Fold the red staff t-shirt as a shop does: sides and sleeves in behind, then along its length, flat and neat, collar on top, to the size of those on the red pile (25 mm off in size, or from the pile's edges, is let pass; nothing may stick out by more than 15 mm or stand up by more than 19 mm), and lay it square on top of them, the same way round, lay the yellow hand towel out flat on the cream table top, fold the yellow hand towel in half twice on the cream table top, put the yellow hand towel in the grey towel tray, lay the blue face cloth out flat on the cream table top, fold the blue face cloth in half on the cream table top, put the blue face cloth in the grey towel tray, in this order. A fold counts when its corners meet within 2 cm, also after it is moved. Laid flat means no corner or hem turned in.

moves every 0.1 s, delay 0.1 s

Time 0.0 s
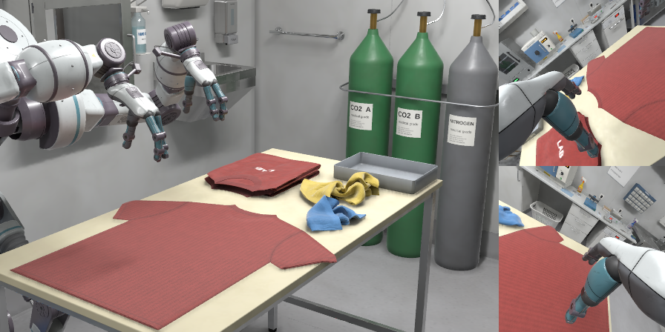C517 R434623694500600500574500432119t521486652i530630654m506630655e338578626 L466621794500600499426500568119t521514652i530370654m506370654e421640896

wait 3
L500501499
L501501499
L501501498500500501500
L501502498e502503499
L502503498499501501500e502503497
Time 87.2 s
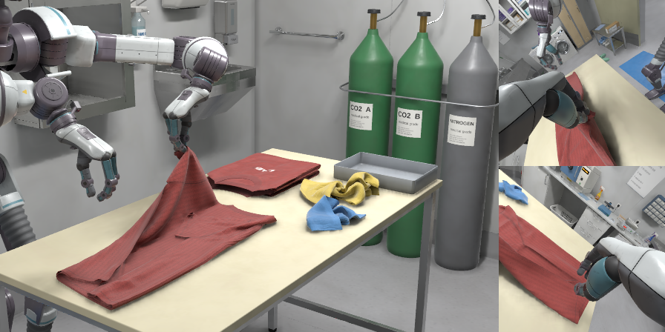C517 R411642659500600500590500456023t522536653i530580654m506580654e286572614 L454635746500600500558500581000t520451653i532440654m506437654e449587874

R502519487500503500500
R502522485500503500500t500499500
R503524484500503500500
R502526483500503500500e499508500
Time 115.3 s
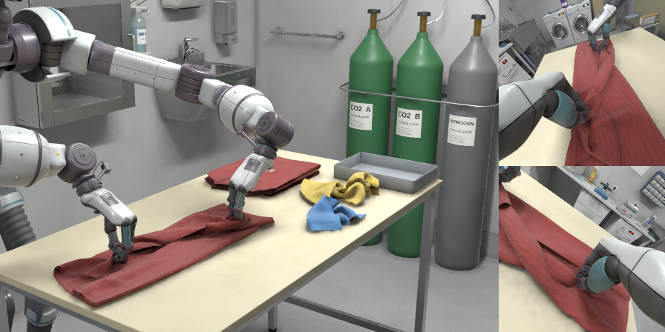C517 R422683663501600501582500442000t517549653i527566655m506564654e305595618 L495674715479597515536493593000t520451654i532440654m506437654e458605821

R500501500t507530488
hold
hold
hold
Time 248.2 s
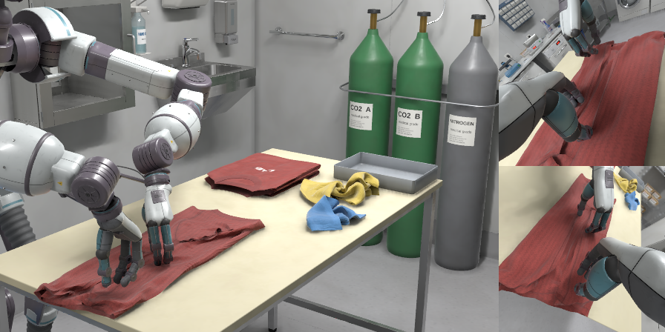C517 R427677615485597479556526578020t521538653i530578654m506578654e319585621 L445685669501600500467500594060t522482653i530401655m506403654e457608805

R502511500
R502510500
R501508499
R499506497
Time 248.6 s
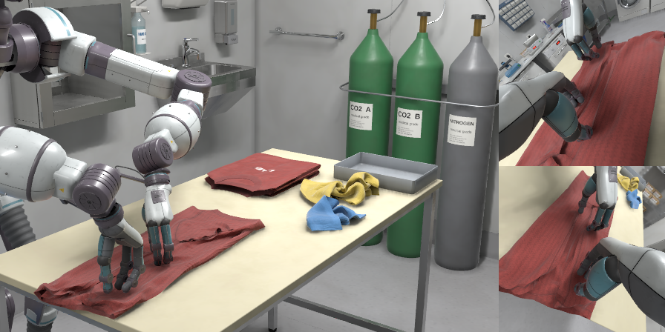C517 R428681616485597479556526578020t521538653i530578654m506578654e320587621 L445685669501600500467500594060t522482653i530401655m506403654e457608805

R498504495
R496502493
R494501492
R494501491
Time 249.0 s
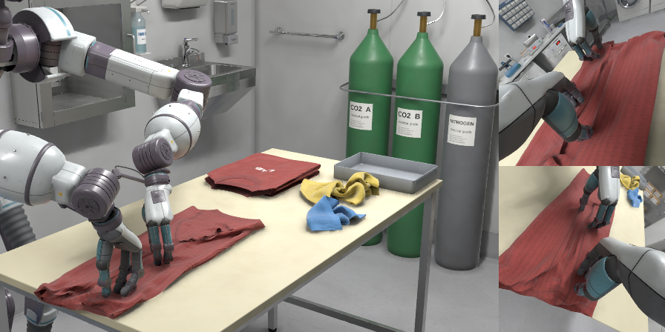C517 R427683614485597479556526578020t521538653i530578654m506578654e320589621 L445685669500600500467500594060t522482653i530401655m506403654e457608805

R494501490e497498499
R493501489e496497499
R492500488e495499498
R490502487e493501498
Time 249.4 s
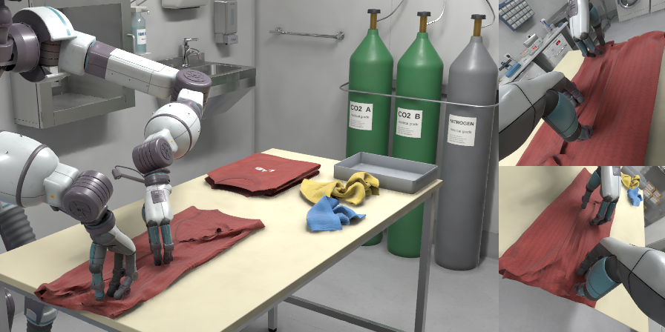C517 R423683609485597479556526578020t521538653i530578654m506578654e317588620 L445685669500600500467500594060t522482653i530401655m506403654e456608805

R490501486e492501498
R490500485e495500497
R490502486e495500498
R491501487
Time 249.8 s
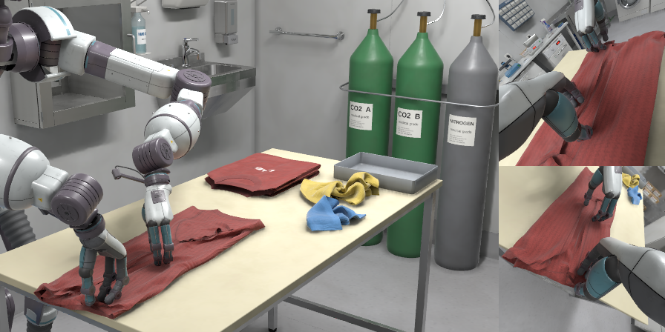C517 R419683604485597479556526578020t521538653i530579655m506578654e315588620 L445685669501600500467500594060t522482653i530401655m506403654e457608805

R492500488
R492502490
R494501491
R496501494
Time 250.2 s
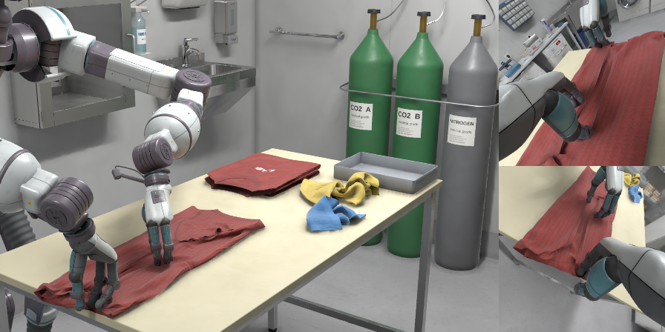C517 R415683599485597479556526578020t521538653i530578654m506578654e312588619 L445685669501600500467500594060t522482653i530401655m506403654e456608805

R498500497
R499496500
R499491501
R498485502
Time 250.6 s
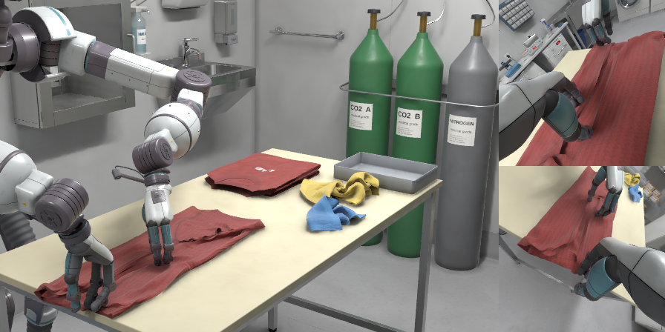C517 R414682597485597479556526578020t521538653i530578654m506578654e311588619 L445685669501600500467500594060t522482653i530401655m506403654e456608805

R498482503e494488497
R498483503
R499488502
R500495501
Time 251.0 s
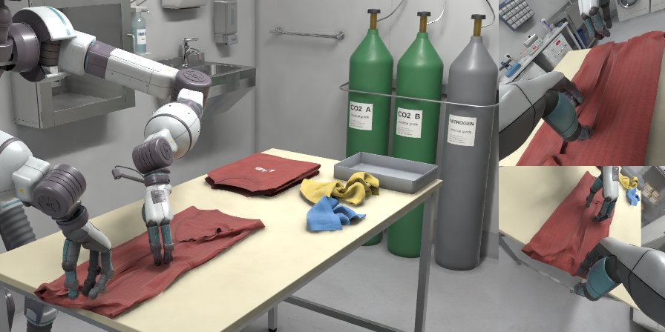C517 R413675599485596478556526578020t521538653i530578654m506578654e308584617 L445685669501600500467500594060t522482653i530401655m506403654e456608805

R501499500501500500500
hold
hold
hold
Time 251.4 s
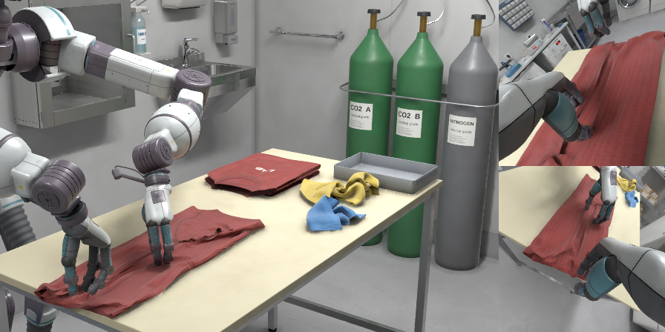C517 R413674599485597479556526579020t521538653i530578654m506578654e307584617 L445685669501600500467500594060t522482653i530401655m506403654e456608805

L500505501
Lt500503500i500499500m500497500
L500504501t500508500i500493500m500492500
Lt500511500i500490500m500488500
Lt500510500i500490500m500489500
L501503501t499508500i500492500m500491501
Lt499506500
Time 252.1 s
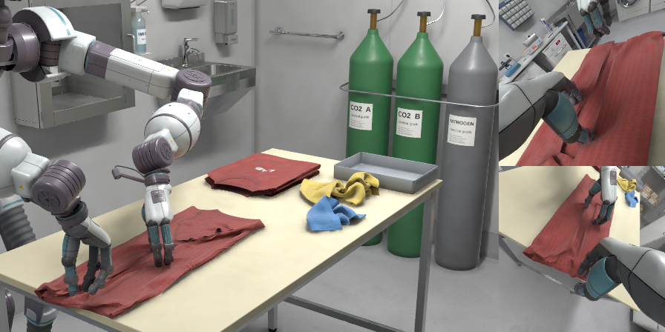C517 R413674599485597479556526579020t521538653i530578654m506578654e307584617 L445685669500600500467500594078t522491653i529392655m506392654e456608805

Li501496499m500496500
L500502500i501498499
Lt500497500i500501500m500501500
Lt501490500i500506501m500504500
Lt501484500i500510501m500506500
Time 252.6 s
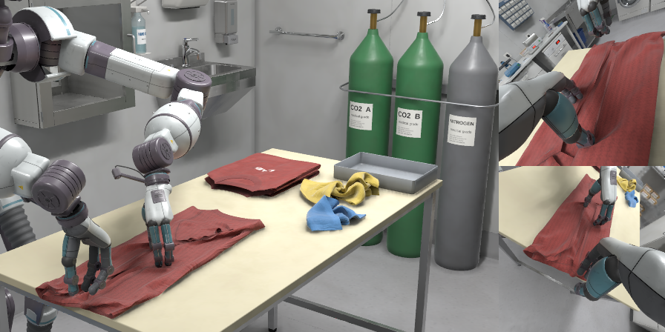C517 R413674599485597479556526579020t521538653i530578654m506578654e307584617 L445685669500600501467499594087t521496653i530388654m506388654e457608805

Lt501486500i500509501m500506500
Lt500493500i500507500m500506500
Lm500505500
Li500504499m500504500
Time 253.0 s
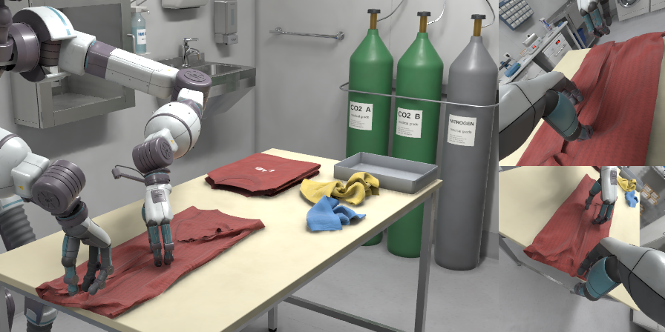C517 R413674599485597479556526579020t521538653i530578654m506578654e307584617 L445684669500600501467499594065t522481654i530396655m506395654e457608805

Li500504499m500504500
Li500503500
Lm500503500
hold
Li500502500
Lt500501499
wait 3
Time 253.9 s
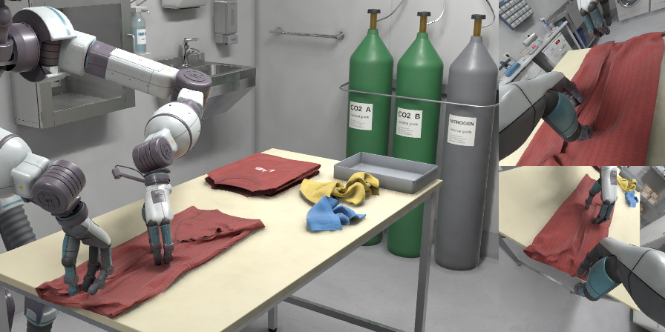C517 R413674599485597479556526579020t521538653i530578654m506578654e307584617 L445685669500600501467499594061t522482653i530400654m506401654e457608805

hold
hold
hold
Li500501500
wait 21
R498499501501500500500t500498500i500501500m500502500 L500499500t500499500i500502500m500501500
R495498504502500499500t500495500i500505500m500505500 L500495500t500495500i500504500m500502500
R491497507503500498500t500492500i500508500m500508500 L500489499
R487496510504500497500t500490500i500510500m500510500 L499485499500500501500i500503500m500502500
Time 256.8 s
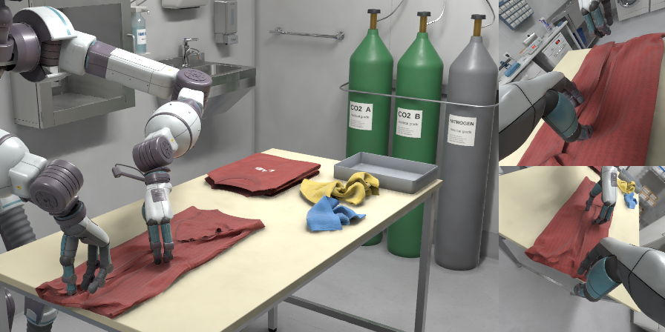C517 R412673600486597481557524579027t521535653i530581654m506582654e306584617 L445683669500600501467499594056t522479653i530402654m506403654e457607805

R485494513505500496500t500489500i500511500m500511500 L498485499m500502500
R483494515506500496500t500489500i500511500m500511500e473499496 L498487499t499505500i500498500m500498500
R482495516507500496500t500491500i500508500m500508500e471499497 L498489497501501500500
R488497510505500497500 L499494497
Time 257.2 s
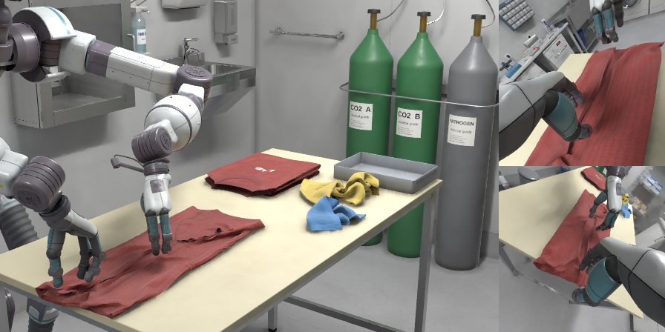C517 R405671606492599488558515580053t521521654i530595654m506596654e296584615 L445677668499600501467499594056t522480653i530403654m506403654e457605805

hold
Ri500501500
R501500500500500500500
B503497500
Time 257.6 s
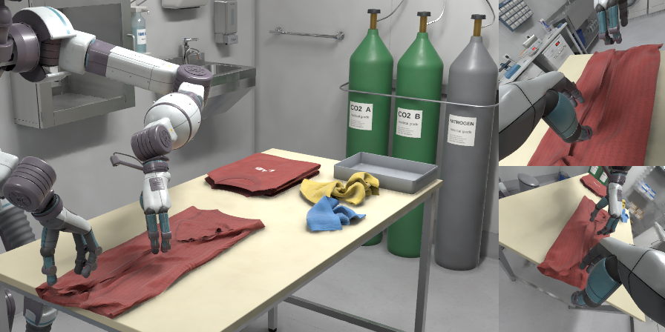C517 R403670608494599491558511581060t521518653i530598654m506598654e291584615 L444676668499600502468498595060t521482653i530402654m506402654e458603804

B509491500
B516484500
B523477500
B529472500
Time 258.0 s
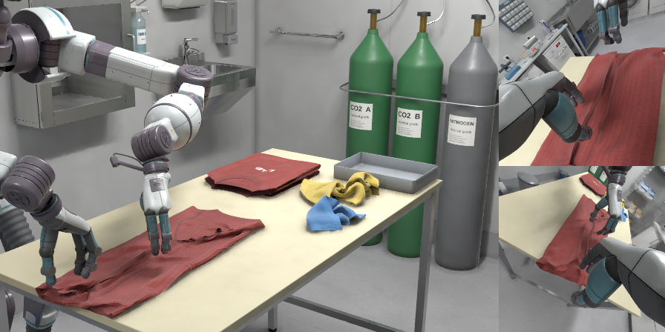C517 R404669602494599490558511581060t521518653i530598654m506598654e291584610 L445675662499600501467499595060t521482653i530402654m506402654e458603799

B532469500
B533467500
B532468500
B529472500
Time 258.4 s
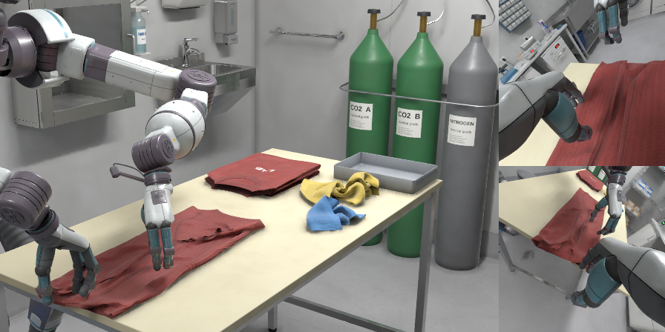C517 R408670582494599491558511581060t521518653i530598654m506598654e294584591 L449676642499600502468498595060t521482653i530402654m506402654e462604781

B524477499
B518482499
B510490500
hold
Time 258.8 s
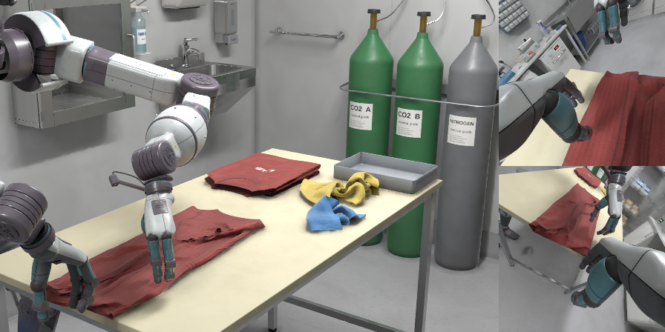C517 R410670568494599491558511581060t521518653i530598654m506598654e297584576 L451677628499600502468498595060t521482653i530402654m506402654e464603765

hold
hold
hold
L500501498
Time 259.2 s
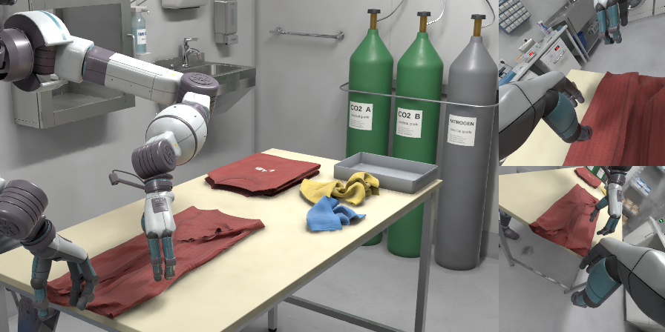C517 R410669570494599491558511581060t521518653i530598654m506598654e297584575 L451676629499600502468498595060t521482653i530402654m506402654e464603765

hold
hold
hold
hold
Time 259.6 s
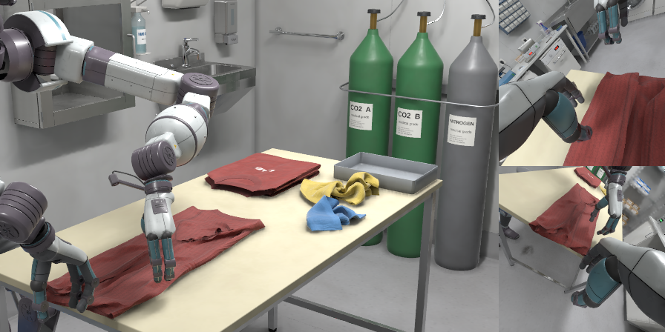C517 R410670569494599491558511581060t521518653i530598654m506598654e297584575 L451676628499600502468498595060t521482653i530402654m506402654e464603764

hold
R498501501501500499500 L499500498501502500500
R495501503502500499500 L497498496501504500500
R491500505504500498500 L494496494502506500500
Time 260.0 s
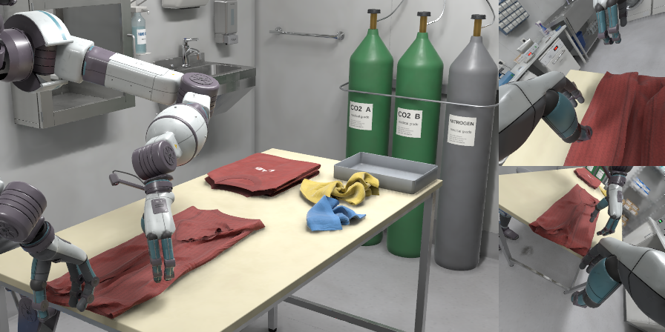C517 R409670569495600492558510581060t521518653i530598654m506598654e297584575 L451676628499600503469497595060t521482653i530402654m506402654e464603764

R488500508505500496500 L492495492503509500500
R485501509507500495500 L491494488504511500500
R483502511508500494500 L490493486505513500500
R481502512509500494500 L487493485505515500500
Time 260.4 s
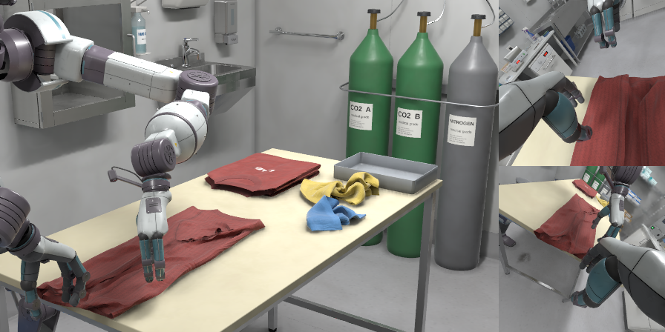C517 R403670574502600502558498581060t521518653i530598654m506598654e286587575 L447673623500600508486492599060t521482653i530402654m506402654e464599756

R479502514510500493500e472506502 L486493484506515500500
R479503515510500493500e474505502 L486493483506515500500
R479503514510500493500 L486493483506516500500
R479504514511500493500 L486494483507515500500e491490467
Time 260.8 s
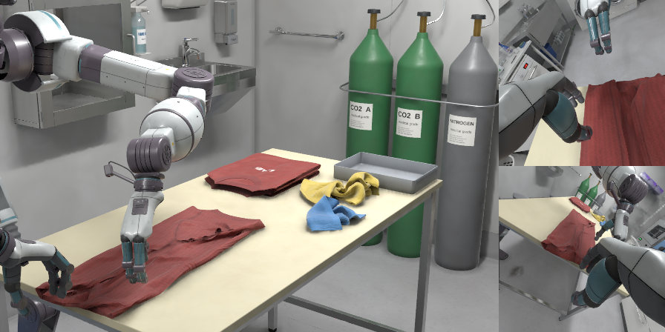C517 R395671580511598514557483580060t521518653i530598654m506598654e277589576 L442670617503599516506484599060t521482653i530402654m506402654e462596747

R480503514511500493500 L485493481507515500500
R481504514510500493500 L484495482507514499500
R482505512509500493500 L485497483507512499500
R484504512509500493500 L486497483507510498500
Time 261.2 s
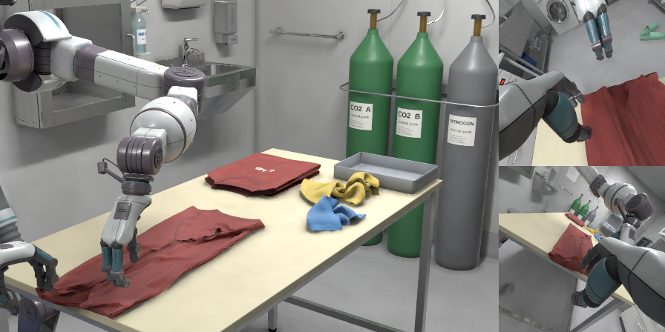C517 R387672587521594528555465576060t521518653i530598654m506598654e266592578 L435668610508596525527474592060t521482653i530402654m506402654e458593732

R486504512509499494500 L485500483508510497500
R487506512510499494500 L483502482508509497500
R487507510510500494500 L483503480509508496500e475493460
R487508511509500494500e489513506 L483505480509508495500e472492458
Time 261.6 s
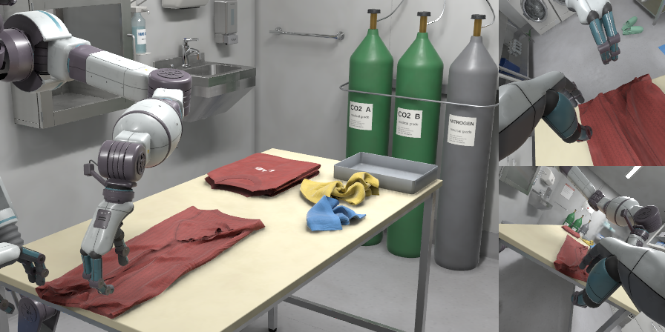C517 R382674592529586541550450570060t521518653i530598654m506598654e260596580 L429668603516593534539462584060t521482653i530402654m506402654e450592717

R489507512509500493500e490517507 L482505479509508494500e468495458
R490509513509500494500e491519507 L482506480509508494500e465504460
R492509512508500494500e493519507 L483507482509507494500e463510463
R494509512507500495500e495518507 L486509485509506494500e464509468
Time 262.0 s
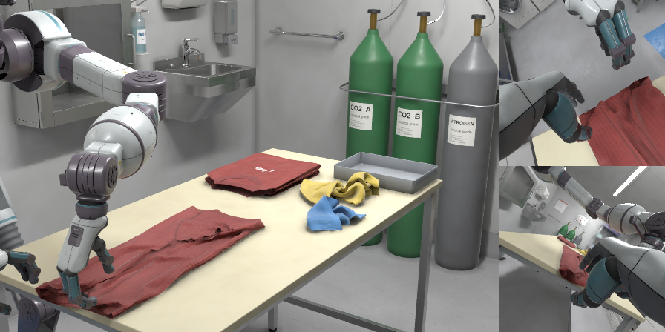C517 R377677598537577551545436563060t521518653i530598654m506598654e255602583 L422670595527585545545448572060t521482653i530402654m506402654e436591699

R496509511506500496500e496517507 L489509488508505494500e465508472
R498509510e499515505 L492510491506504495500e470510478
R501509509502500499500e500512504 L495510494505503495500e475510484
R504510511e501513504 L498514498505501496500e480509487
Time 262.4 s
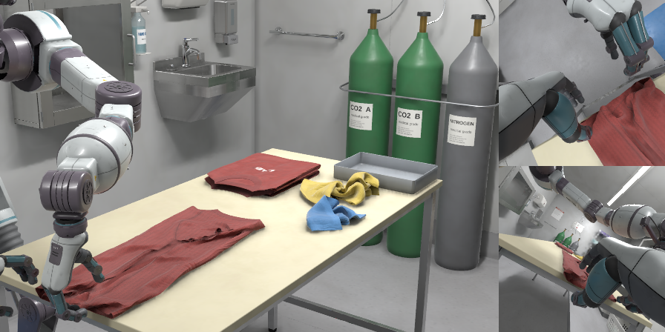C517 R376681603541571557542430558060t521518653i530598654m506598654e254611586 L418675590537577552545436562060t521482653i530402654m506402654e419596685

R506510512e501516505 L499517499504500497500e482507489
R507510512e501517506 L500518499503500497500e483508491
R508509513e502517507 L500517499502501497500e484512492
R509508514e502518507 L499517500502501498500e486514496
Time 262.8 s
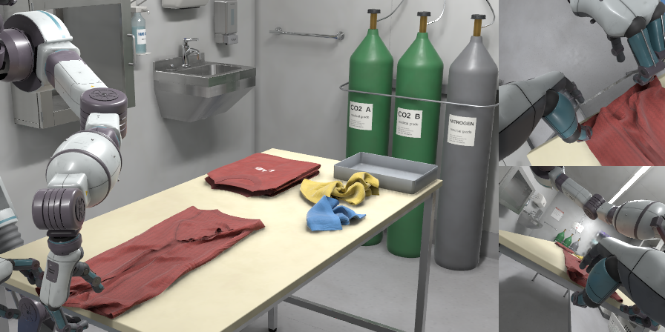C517 R378684608541571557542430558060t521518653i530598654m506598654e254616588 L418681590540572556542431559060t521482653i530402654m506402654e413599682

R509505513e502517507 L501512502e493511497
R510503515e502516507 L503508505501500499500e502507503
R510502515e502516507 L507505509e511504508
R511501515e502517508 L509503512
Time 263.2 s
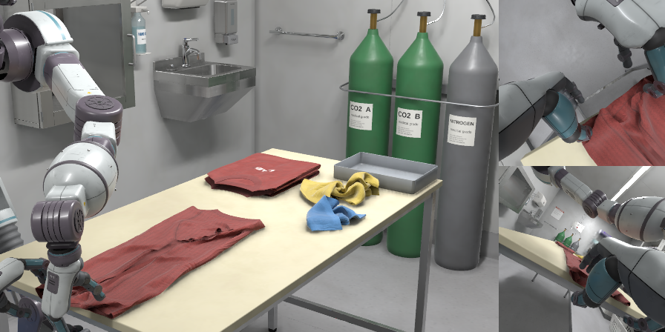C517 R383687615541571557542430558060t521518653i530598654m506598654e255625592 L419686592542570558541429557060t521482653i530402654m506402654e411604682

R511500514e502516509 L511502514
R508501512e502514507 L509502513
R505501508e502510505 L507501510
R502501504 L503500505
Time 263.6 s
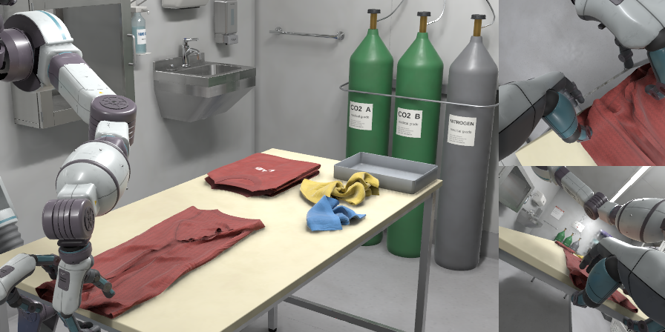C517 R387687619541571557542430558060t521518653i530598654m506598654e256630594 L422687597542571557541429557060t521482653i530402654m506402654e417604686

hold
L499501500
hold
hold
R501501500 L500502500
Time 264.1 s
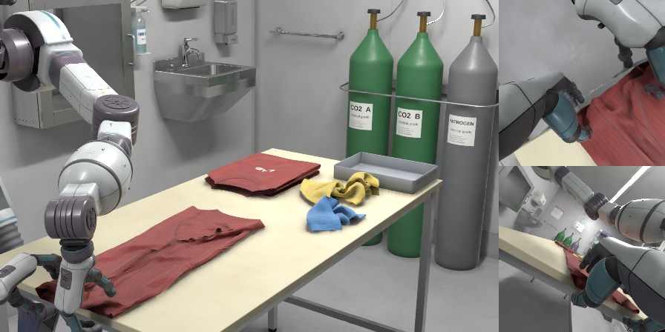C517 R387687620541571557542430558060t521518653i530598654m506598654e256631595 L423687598542570558541429557060t521482653i530402654m506402654e418605687

R500503500e501508504 L500504500
R500506500e501512507 L500507500
R499508500e501512507 L500508500499500500500
R500508500500500499500e502508504 L500509499
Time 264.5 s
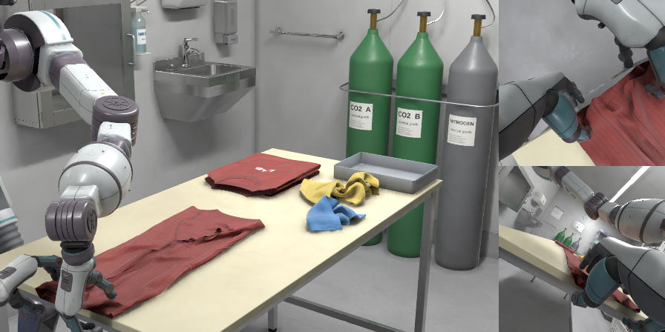C517 R387689620541571557541430558060t521518653i530598654m506598654e256635597 L423689598541571558541429557060t521482653i530402654m506402654e418606687

R500509501 L500509500
R500506500 L500507500
R500504499 L501505500
R500502500 L500503500
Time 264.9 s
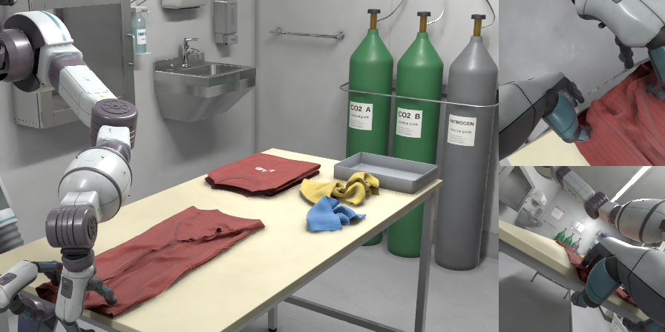C517 R387691620542571557541429557060t521518653i530598654m506598654e256636598 L423692598542571557541429558060t521483653i530402654m506402654e417607687

Lt500499501
hold
Lt501498501
hold
R500500499 L499501499t501497500
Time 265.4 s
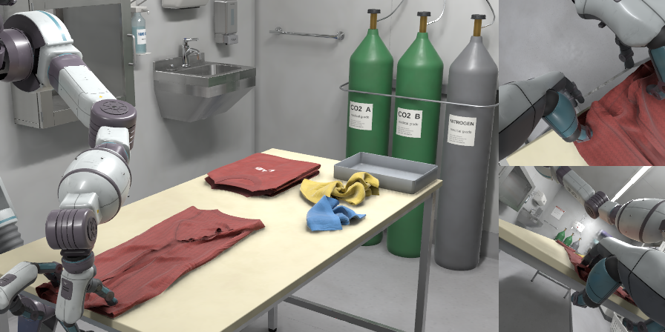C517 R387692620542571557541429558060t521518653i530598654m506598654e256637598 L423693597542571557541429558062t521484654i530402654m506402654e417608687

R499500498 L498501497
R497500497 L496501495
R496500496 L494501493500499501500t500496499
R496500495 L493501492
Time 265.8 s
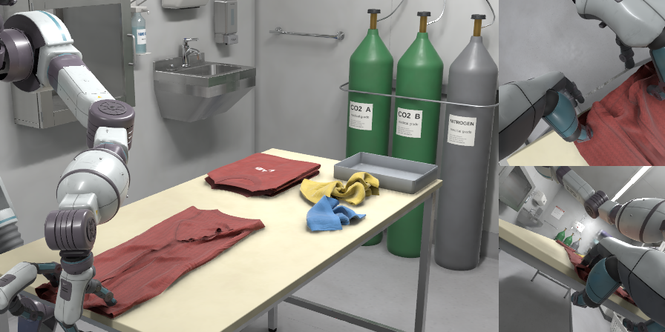C517 R386692619542571557541429558060t521518653i530598654m506598654e256636598 L422693597542571557541429558062t522484654i530402654m506402654e415608686

R496501494 L492501491t500495499
R496501495501500501500 L493501491
R496500496 L493501492t500495500
R497500497 L495501494
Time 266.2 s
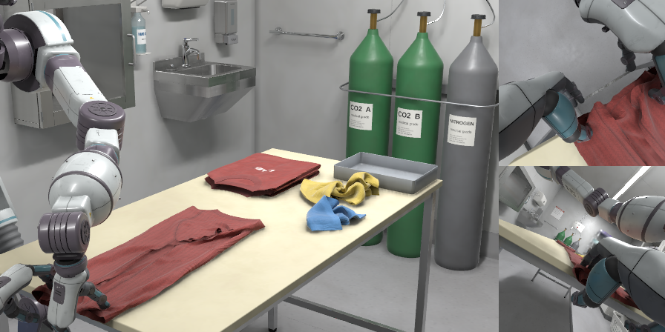C517 R385692617541570558541429557060t521518653i530598654m506598654e255636598 L419693593540571558541429558061t521483653i530402654m506402654e409608682

R499500498 L496501496
R500500499 L498501498
hold
hold
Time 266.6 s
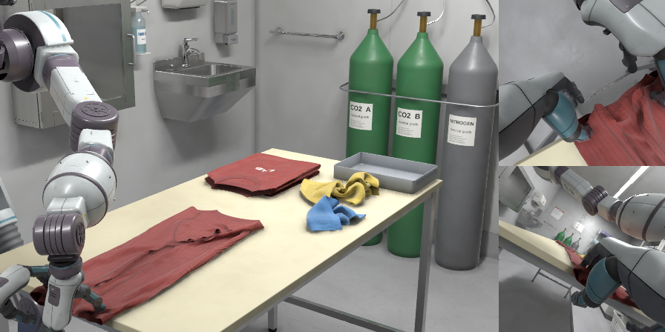C517 R384692616541570558542429557060t521518653i530598654m506598654e255636598 L418693591541571558541429558060t521483653i530402654m506402654e406607680

hold
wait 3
R500501500503500497500t500504500i500497500m500497500e502511507 L501499500t500499500i500503500m500503500
R500502501507499494500t500506500i500495500m500495500e504523515 L501498501500501500500i500505500m500504500
R500504501509500493500i500495500m500495500e506530520 L501497501i500505500m500504500
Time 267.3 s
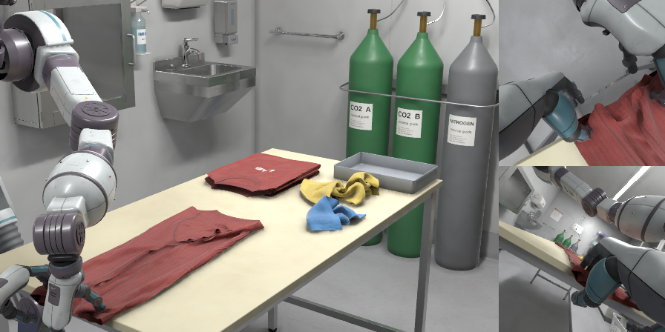C517 R384692616543567560539426555057t521519654i530597654m506597654e255637599 L418692591541571558541430558059t521482653i530403654m506403654e406607680

R502502501510500493500t500505500i500495500m500495500e507530521 L501497501t500500501i500505500m500504500
R501501502510500493500t500504500i500495500m500495500e509529522 L501497501t500500501i500505500m500504500
R501502502509500494500t500504500i500495500m500495500e509527522 L501498501t500500499i500505500m500504500
R501500502505500496500t500504500i500495500m500495500e506519516 L501497501t500500499i500505500m500504500
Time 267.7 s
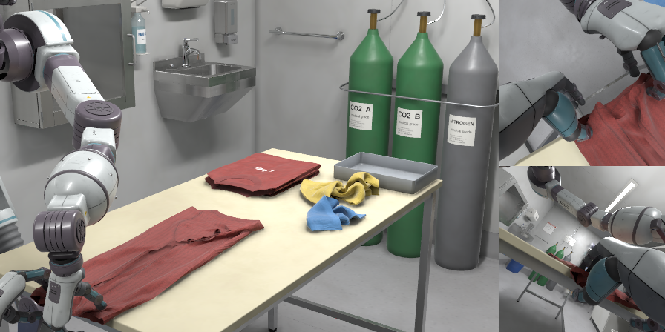C517 R384692617549553569531415543044t521525654i530590655m506590654e258650608 L418691592541571557542429557053t521482654i530410655m506408654e408607681

R501499502t500505500i500495500m500495500e503511509 L500498502i500505500m500504500
R501498501t500505500i500495500m500495500e501507506 L501497502i500505500m500504500
R501497501t500505500i500495500m500495500e501506505 L501497502i500505500m500504500
R501497501t500505500i500495500m500495500e500503503 L502498502i500505500m500504500
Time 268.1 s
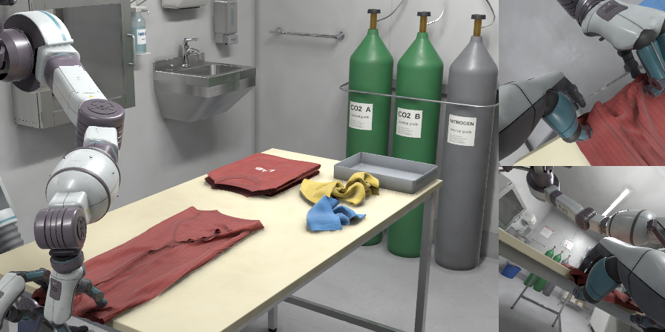C517 R385691618550550570529413541033t522531654i530584655m506584655e260656613 L418690592541571557542430557047t521482653i530416655m506413654e410606682

R501497502t500505500i500495500m500495500 L502498502i500505500m500504500
R501498502t500505500i500495500m500495500 L502498502i500505500m500504500
R501498501t500505500i500495500m500495500 L501498502i500505500m500504500
R501497501t500506500i500494500m500495500 L501498501i500505500m500504500
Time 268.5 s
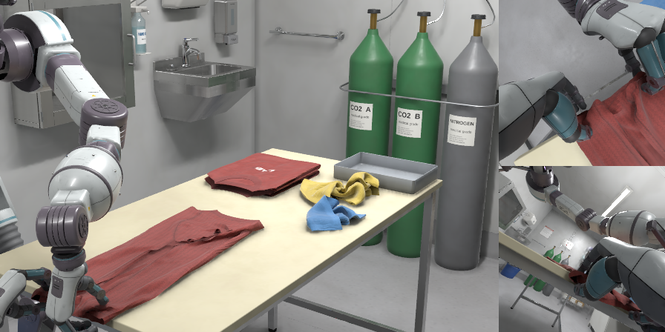C517 R385690618550550570529413541021t522537654i530579655m506578655e259657614 L419689593541571557542430557041t521482653i530423655m506419654e412606683

R501497501t500506500i500494500m500494500 L501498501i500505500m500504500
R501498501t500506500i500494500m500494500 L501497502i500505500m500504500
R501498501t500506499i500493499m500494499 L501498502i500505500m500504500
R501497502t500507499i500493499m500493499 L502498502i500505500m500504500
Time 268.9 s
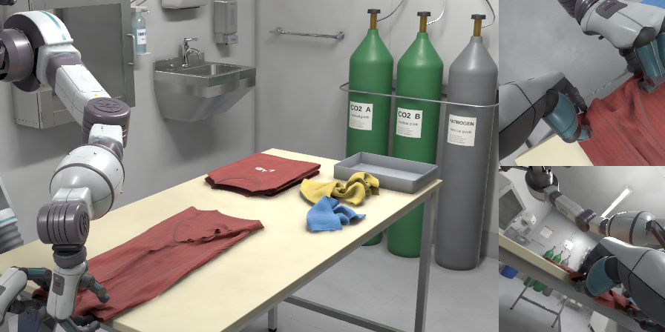C517 R386689619550550570529413541009t522543654i530572655m506572655e259656614 L420688594541571557542429557035t521482653i530429655m506424654e413606684

R501498502i500493499m500494499 L502498502i500506500m500504500
R501499501t500501500m500494500 Li500506499m500504500
Ri500498499m500493499 Li500506499m500504500
Rt500504499i500497499m500497499 L500500500i500505499m500504500
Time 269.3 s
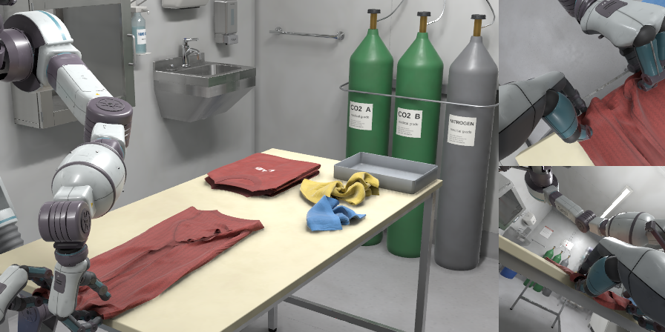C517 R386688619550550570529413541005t522543654i530568655m506568656e259656614 L420687595541571557542430557029t521482653i530436654m506429654e414605685

R500500500t500511497i500494498m500497497 Lm500504500
Rt501516495i499490497m501495497 Lm500504500
Rt501518494i499488496m501493496 Lm500504500
Lm500505500
